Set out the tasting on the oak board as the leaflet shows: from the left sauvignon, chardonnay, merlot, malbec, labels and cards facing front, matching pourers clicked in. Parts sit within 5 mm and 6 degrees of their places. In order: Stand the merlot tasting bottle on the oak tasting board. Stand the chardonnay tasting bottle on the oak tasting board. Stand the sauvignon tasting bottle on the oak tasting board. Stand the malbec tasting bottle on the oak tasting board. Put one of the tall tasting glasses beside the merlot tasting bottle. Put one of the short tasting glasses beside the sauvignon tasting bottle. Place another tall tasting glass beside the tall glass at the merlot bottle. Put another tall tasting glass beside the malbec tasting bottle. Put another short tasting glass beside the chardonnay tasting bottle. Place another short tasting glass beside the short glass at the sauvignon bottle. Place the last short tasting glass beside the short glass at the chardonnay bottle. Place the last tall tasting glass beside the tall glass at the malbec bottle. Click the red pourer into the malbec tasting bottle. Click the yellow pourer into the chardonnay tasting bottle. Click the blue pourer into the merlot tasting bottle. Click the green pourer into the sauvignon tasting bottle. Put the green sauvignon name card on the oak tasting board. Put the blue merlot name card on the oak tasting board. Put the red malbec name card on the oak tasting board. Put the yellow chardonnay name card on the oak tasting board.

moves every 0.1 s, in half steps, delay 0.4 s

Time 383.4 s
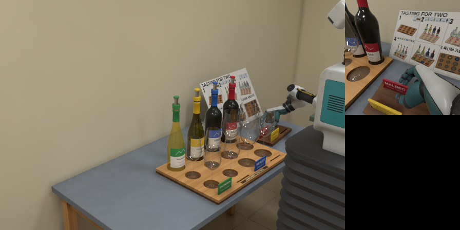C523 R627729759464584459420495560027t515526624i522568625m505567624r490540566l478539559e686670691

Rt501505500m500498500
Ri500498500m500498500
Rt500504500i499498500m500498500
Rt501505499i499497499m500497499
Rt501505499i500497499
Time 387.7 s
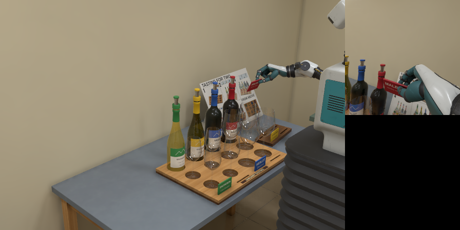C523 R610662748427567486439446557001t517543623i522560625m504558622r490540566l478539559e718659688

B445526499
B443527499
B446526498
B450524498
B457520499
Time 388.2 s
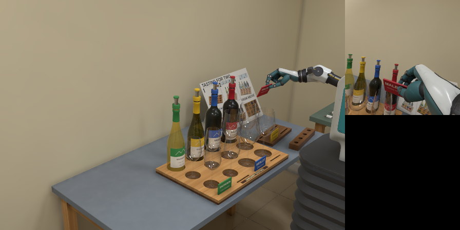C523 R619661724427567487439445557001t517543623i522560625m504558622r490540566l478539559e727658668

B465516499
B475512499
B487506500
hold
hold
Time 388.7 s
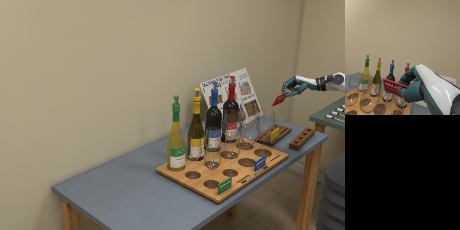C523 R631661696427567487439445558001t517543623i522560625m504558622r490540566l478539559e737659638

hold
hold
hold
hold
hold
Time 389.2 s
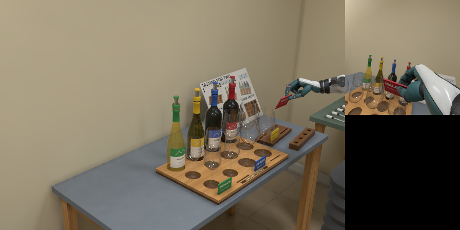C523 R632662693427567487439446558001t517543623i522560625m504558622r490540566l478539559e739660631

hold
hold
R498496498498500498500
R498496498494500495500
R496498498491498491500
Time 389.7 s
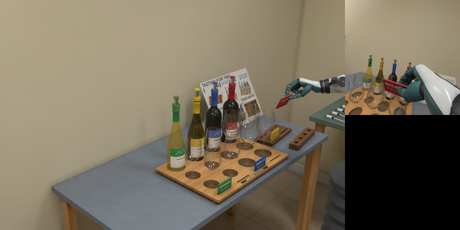C523 R632662691427567487439445558001t517543623i522560625m504558622r490540566l478539559e740659631

R496502500485498486500
R496510500482498482500
R496520500480496480500
R496540500480496482500
R496560500483496486500
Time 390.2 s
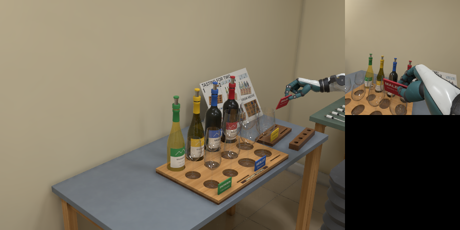C523 R632662692430570483437451560001t517543623i522560625m504558622r490540566l478539559e738660631

R498582500491498493500
R500596498498498500500
R500604496505498507500
R502608496511500511500
R502608496514500516500
